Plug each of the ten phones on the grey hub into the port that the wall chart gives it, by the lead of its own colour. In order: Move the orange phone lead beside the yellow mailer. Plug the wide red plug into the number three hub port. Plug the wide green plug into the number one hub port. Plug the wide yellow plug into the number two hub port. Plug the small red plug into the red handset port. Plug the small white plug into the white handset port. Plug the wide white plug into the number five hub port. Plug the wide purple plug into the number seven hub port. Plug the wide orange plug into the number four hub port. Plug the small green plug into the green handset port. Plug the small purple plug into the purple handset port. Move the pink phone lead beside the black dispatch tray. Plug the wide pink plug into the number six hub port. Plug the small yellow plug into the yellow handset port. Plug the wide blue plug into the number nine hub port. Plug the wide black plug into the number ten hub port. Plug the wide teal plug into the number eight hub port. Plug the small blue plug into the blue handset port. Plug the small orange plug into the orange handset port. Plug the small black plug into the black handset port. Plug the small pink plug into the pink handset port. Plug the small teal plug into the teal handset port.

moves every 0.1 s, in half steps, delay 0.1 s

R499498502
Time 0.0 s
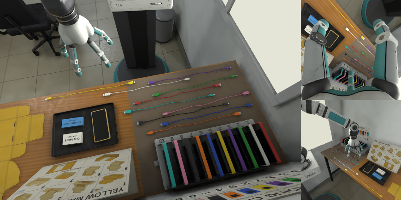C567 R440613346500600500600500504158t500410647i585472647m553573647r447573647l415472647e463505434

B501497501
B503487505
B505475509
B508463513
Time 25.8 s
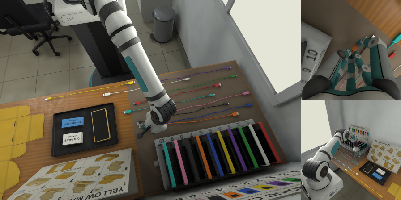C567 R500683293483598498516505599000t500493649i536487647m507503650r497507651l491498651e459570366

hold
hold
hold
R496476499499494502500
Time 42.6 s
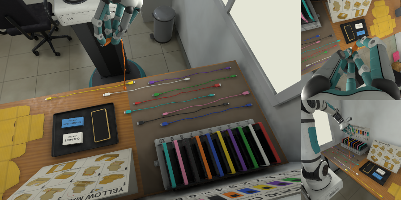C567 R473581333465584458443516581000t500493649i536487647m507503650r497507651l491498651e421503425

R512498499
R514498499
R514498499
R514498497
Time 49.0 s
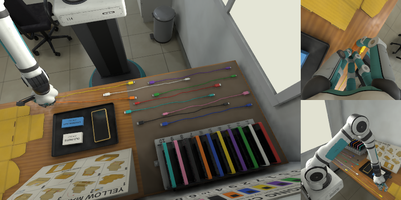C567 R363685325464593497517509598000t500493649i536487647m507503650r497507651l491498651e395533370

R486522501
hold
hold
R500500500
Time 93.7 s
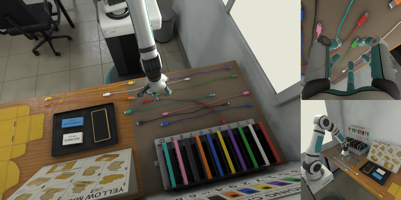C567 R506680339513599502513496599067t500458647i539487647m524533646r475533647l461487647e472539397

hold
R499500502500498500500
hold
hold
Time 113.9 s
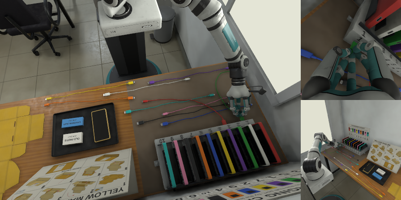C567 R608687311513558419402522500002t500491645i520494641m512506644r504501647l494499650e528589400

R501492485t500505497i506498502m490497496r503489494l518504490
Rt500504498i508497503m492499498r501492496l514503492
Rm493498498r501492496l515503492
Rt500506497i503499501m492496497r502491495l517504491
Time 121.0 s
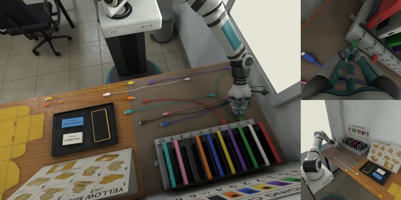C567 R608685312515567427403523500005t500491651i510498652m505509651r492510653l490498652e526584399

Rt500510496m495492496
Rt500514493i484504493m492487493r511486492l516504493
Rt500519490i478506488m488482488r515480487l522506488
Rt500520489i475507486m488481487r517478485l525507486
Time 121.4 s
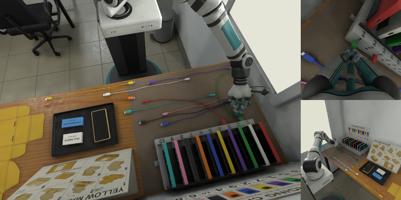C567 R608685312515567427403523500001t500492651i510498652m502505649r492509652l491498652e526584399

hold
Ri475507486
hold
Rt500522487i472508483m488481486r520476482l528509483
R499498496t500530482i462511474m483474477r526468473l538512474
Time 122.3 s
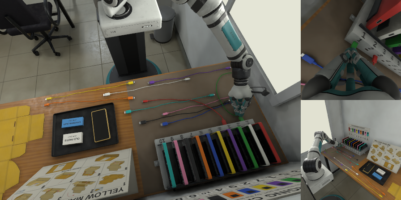C567 R609685311515567428403523500000t500493651i508499651m500503648r492508652l491497651e526585399

R499496488t500528484i466510477m486476481r525470476l535511477
Rt500524487i472508483m489481487r521475482l529509483
Rt500519490i478506488m493487492r517481487l522507488
Rt500514493i485503492m497492496r513487491l516505492
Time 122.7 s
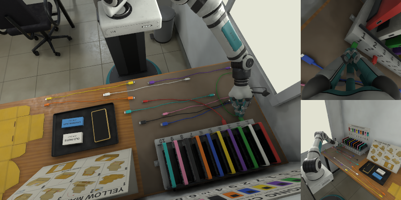C567 R609685311515568428403523500000t500492651i509499651m499503648r492508652l491498651e526585398

hold
R500496490m497492496
R499496488
R498496484
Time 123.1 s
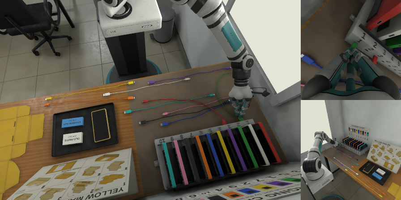C567 R609685310515568428403523501000t500492651i510499651m499503648r492508652l491498651e526585398

R500496482
R500496482
R500496482
hold
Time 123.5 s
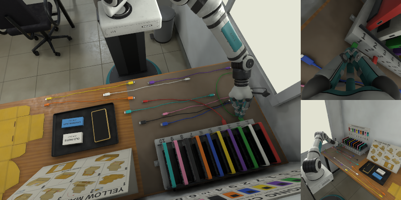C567 R609685310515568428403522500000t500492651i509499651m499503648r491508652l491498651e526586398

hold
R500496482
R501496479
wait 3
R497496488t500512495i486502494m499493497r512488493l513504494
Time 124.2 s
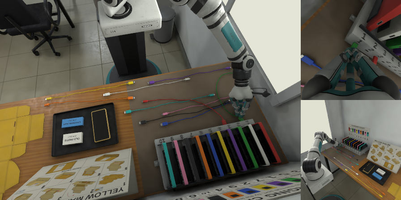C567 R609685310515568428403522501000t500492651i509499651m498503648r491508652l491498651e526586398

R495496497t500501497i497499497m506502500r505497496l502500497
R495496497t500490497i510495497m513513500r497508496l489496497
R497496497t500487495i512494496m515516500r495511496l487496495
R498496499t500485497i516493498m516518502r492517496l483494495
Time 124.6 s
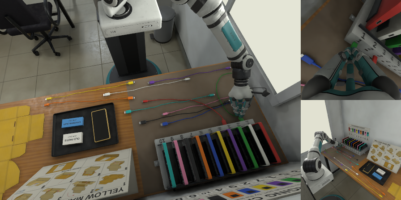C567 R608685310515568428403523501007t500488649i513497650m503507647r489510651l488496650e526585398

R497496503i510496498m509511499r495514494l488496497
R495492505t500495500i505498499r496512496l494498500
R496486507m501501498r497508496
R496476509r500500501l501500501
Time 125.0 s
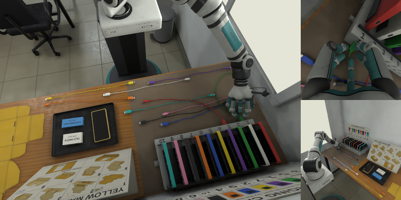C567 R608684310515567427403523501037t500475647i524492647m514520647r484524644l475492646e525583399

R495470514r502496503
R494462518r502495503
R493458522r502496502
R492458527
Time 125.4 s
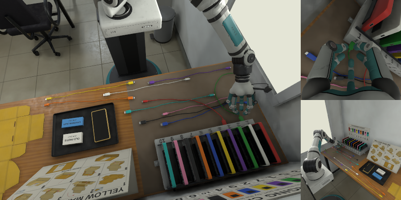C567 R608677314516567427403523500036t500475647i524492647m515521647r484522646l476492647e524577401

R492464527
R494478516r500499500
hold
R498498500
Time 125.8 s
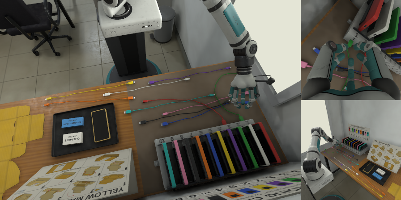C567 R607672318516567427403523500035t500475647i524492647m515521647r485521647l476492647e522572403

hold
R497496505t500498500i501500500m501501500r500501500l499500500
R492496525t500495500i504499500m503504500r497503500l496499500
R487494548t500492500i508497500m505506500r495506500l492498500
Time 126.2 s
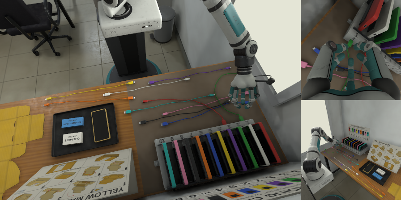C567 R607672318515567427403523500036t500474647i524492647m515521647r485521647l476492647e522571404

R482492579t500490500i510497500m506508500r494508500l490497500
R477490598t500489500i511496500m507509500r493510500l489496500
R473490608t500491500i510497500m506508500r494508500l490497500
R473490608
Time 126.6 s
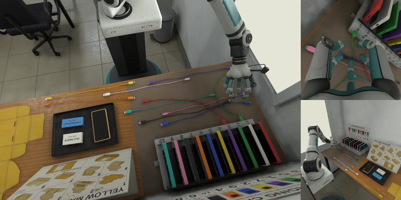C567 R604671333516567427403523500055t500464647i533489647m520528646r479528647l467489647e521564411

R475490607
R475492607
R473492608
R473490608
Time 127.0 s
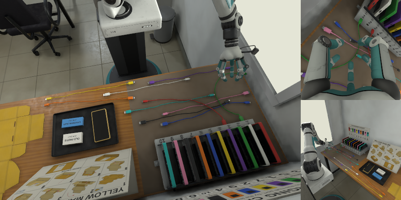C567 R598669359516567427403523500067t500459647i540487647m524533647r475533647l460487647e517554425

R475490607
R475492607
R474492605
R475492593502496501500
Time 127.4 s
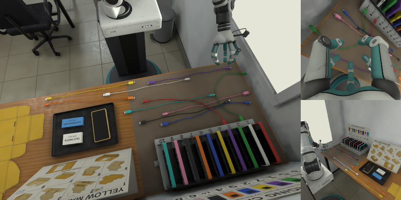C567 R593667383516567427403523500067t500459647i540487647m524534647r475533647l460487647e514549436

R485496555504484501500
R492498518508472500500
R495498497510466500500
R497496495510464500500
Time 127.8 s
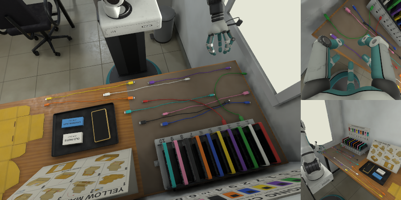C567 R590666393526569433404523486067t500459647i540487647m525534647r475533647l460487647e507544438

R497498497512464499500
R498498499513464501500
R497498497513466501500
R495498497513466501500
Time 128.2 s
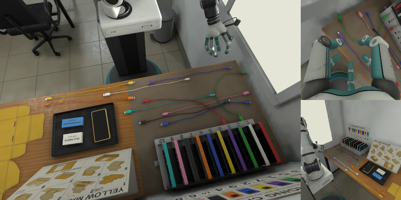C567 R591666393542575448411525463067t500459647i540487647m525534647r475533647l460487647e501539433

R495498497513466503500
R498498499513466503500
R498498499514466505500
R498498499512466505500
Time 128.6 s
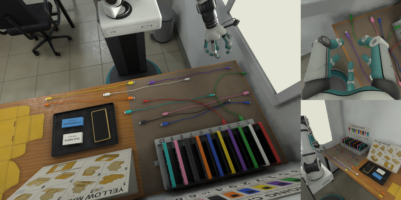C567 R591667393551580468422528444067t500459647i540487647m525534647r475533647l460487647e496537429

R500494498509472502500
R498498499507480502500
R496500499505484505500
R496500499505486505500
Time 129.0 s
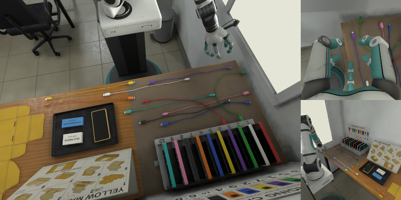C567 R591667393553583483433529432067t500459647i540487647m525534647r475533647l460487647e495537426

R498498499506480507500
R500498498506472509500
R499498496507468511500
R500498498505466513500
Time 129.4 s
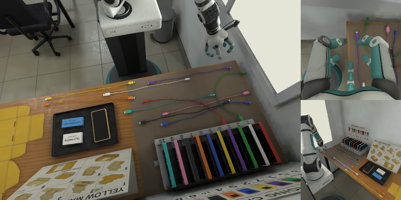C567 R591666393551586496444529422067t500459647i540487647m525534647r475533647l460487647e495538422

R500498498503466514500
R500496500503466514500
R498496500504468516500
R500498500500468516500
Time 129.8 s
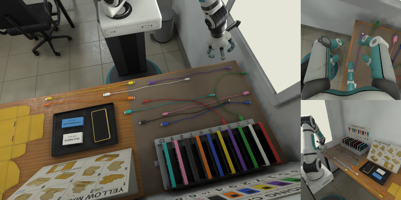C567 R591667393540591510463526411067t500459647i540487647m525534647r475533647l460487647e498540419

R500498500498468517500
R500498500498468517500
R505500495498470517500
R511502487496474517500
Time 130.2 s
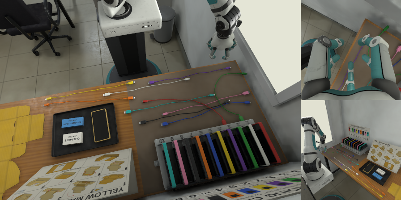C567 R590667393526595517480522405067t500459647i540487647m525534647r475533647l460487647e502543417

R529510468497484511500
R552520442499494504500
R564528425
R567530422
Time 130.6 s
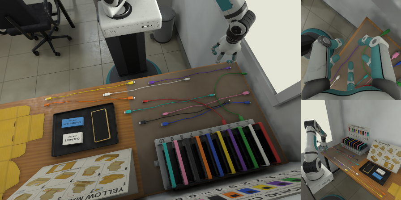C567 R597669385516597518491519402067t500459647i540487647m525534647r475533647l460487647e511552412

R554532435
R537538458
R519536479
R504530493
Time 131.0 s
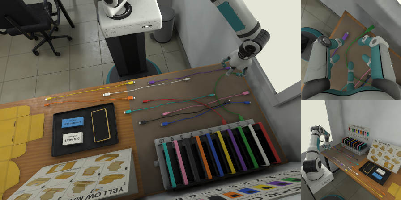C567 R609677371515597518491520402067t500459647i540487647m525534647r475533647l460487647e520569404

R498526500
R497524503
R499522502
R498522500
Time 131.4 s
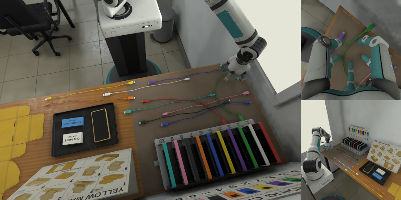C567 R610684370516597518491520402067t500459647i540487647m525534647r475533647l460487647e522573402

R498516500
R498506500
hold
hold
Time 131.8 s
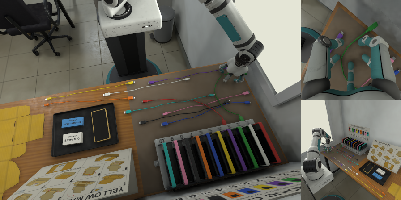C567 R610688370516597518491520402067t500459647i540487647m525534647r475533647l460487647e523575402

R488496501
R477496499
R473496498
R473498498
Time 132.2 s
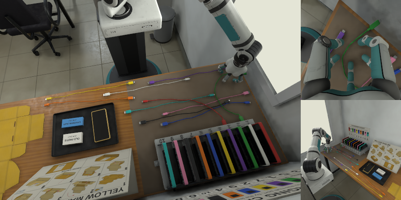C567 R607688370516597518491520402067t500459647i540487647m525534647r475533647l460487647e521572402

R475498498
R473498498
R473498498
R474496496
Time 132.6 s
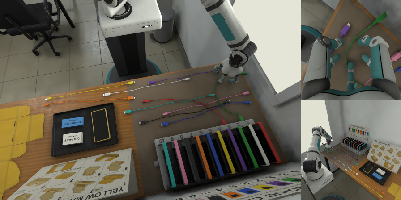C567 R602688369516597518491520402067t500459647i540487647m525534647r475533647l460487647e519569401

R475498498
R473498498
R473496498
R473498498
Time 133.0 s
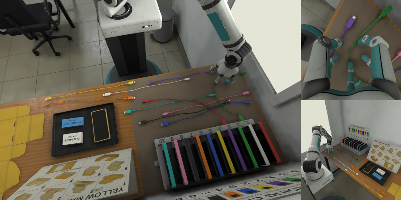C567 R597688369516597518491520402067t500459647i540487647m525534647r476533647l460487647e517566401

R475498498
R475498498
R473498498
R473498498
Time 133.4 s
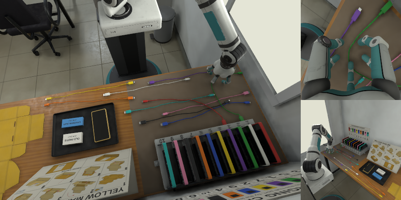C567 R592688368516597518491520402067t500459647i540487647m525534647r476533647l460487647e515564401

R472498497r499501500
R472498495r499502500
R472498495
R472498497
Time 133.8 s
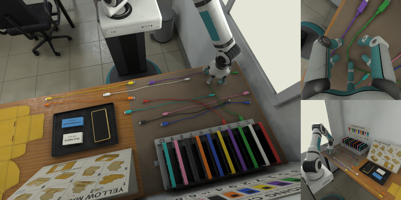C567 R586688367516597518491520402067t500459647i540487647m525534647r476533646l460487647e511560400

R472498497
R472498497
R472498495
R472498495
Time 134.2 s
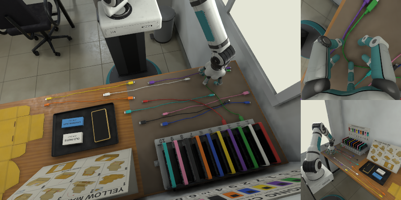C567 R581688366516597518491520402067t500459647i540487647m525534647r476534646l460487647e509559399

R472496497
R472498497r498501501
R472498495
R472498495r498500501
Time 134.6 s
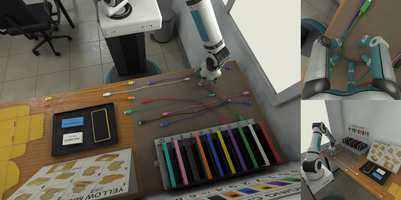C567 R575688364516597518491519402067t500459647i540487647m525534647r477534646l460487647e506556399

R470498497
R470498497
R470500497r496499501
R472500497
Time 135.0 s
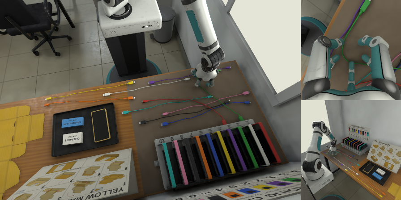C567 R569688363516597518491519402067t500459647i540487647m525534647r478535647l460487647e503554398

R470498497r493499501
R471496499
R482488500r491498500
R494474499r499500499
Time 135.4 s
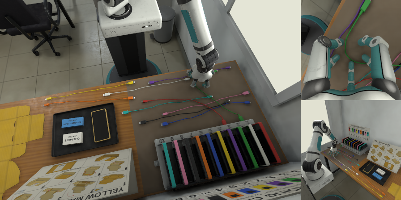C567 R564688362516597518491519402068t500459647i540487647m525534647r475534647l460487647e501553398

R498460500r502500499
R498454500r504501500
R498468500
hold
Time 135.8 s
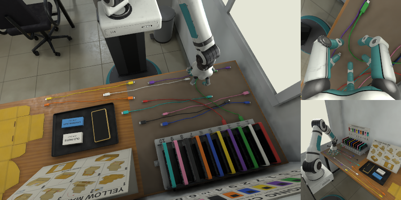C567 R563679362516597518491519402068t500459647i540487647m525534647r475534647l460487647e498548400

hold
hold
hold
R494494499501506498500
